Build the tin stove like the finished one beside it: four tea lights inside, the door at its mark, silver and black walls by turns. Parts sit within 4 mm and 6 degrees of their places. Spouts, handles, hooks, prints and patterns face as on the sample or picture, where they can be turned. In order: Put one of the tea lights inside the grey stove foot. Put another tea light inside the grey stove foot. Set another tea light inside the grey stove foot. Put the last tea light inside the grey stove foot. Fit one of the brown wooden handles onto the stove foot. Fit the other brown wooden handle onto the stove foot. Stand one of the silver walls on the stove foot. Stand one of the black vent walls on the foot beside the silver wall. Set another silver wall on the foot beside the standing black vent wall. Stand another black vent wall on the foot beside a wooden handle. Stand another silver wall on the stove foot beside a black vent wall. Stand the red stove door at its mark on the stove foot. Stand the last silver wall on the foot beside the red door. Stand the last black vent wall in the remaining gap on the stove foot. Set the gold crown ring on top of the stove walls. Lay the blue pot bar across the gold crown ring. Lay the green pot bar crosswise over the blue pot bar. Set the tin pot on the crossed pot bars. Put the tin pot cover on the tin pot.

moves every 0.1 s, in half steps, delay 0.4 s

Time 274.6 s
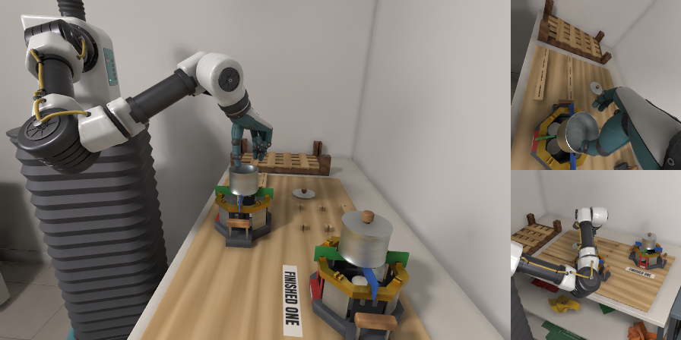C520 R498548404501600499562500579062t515508624i524585626m506585625r490540566l478539560e413531368

R584496584498526499500t501501500
R586496585498528499500t500502500m500499500
R586500585498530499500
R583510583498530499500t500501500
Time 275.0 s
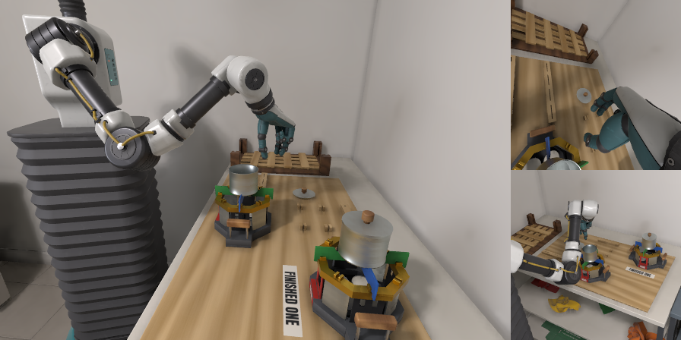C520 R514548420500600500574500567041t515519624i524574626m506575625r490540566l478539560e431541399

R570534570500524497500
R551562552500516497500
R529590527
R513602510
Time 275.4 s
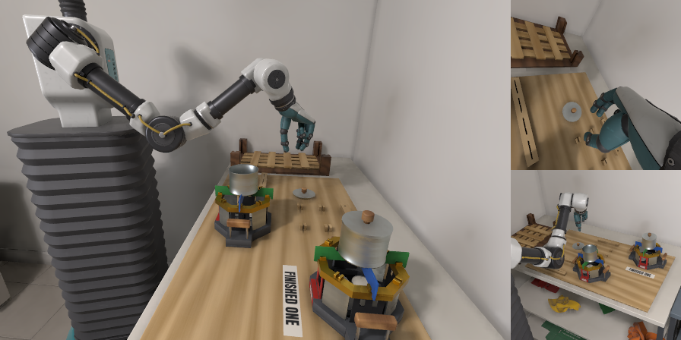C520 R531549436499600500585501553037t515520624i524572626m506573625r490540566l478539560e442535424

R500608500
R497600498
R496582499
R497562500
